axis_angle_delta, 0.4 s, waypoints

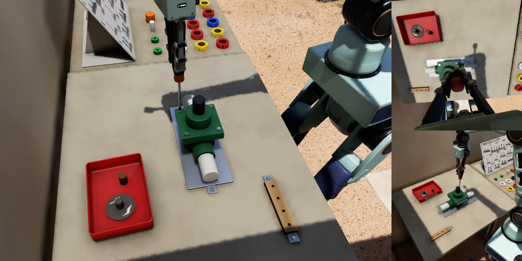R 506 -90 259, 0 1 -100, -2 -100 -1, 28. Base. Camera 726 516 717, -27 -62 -74, -92 40 1

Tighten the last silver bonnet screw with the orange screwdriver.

position: -0.1 -0.1 -0.3; rotation: -0.01 0.01 -1.00 37.0; gripper: 0.0
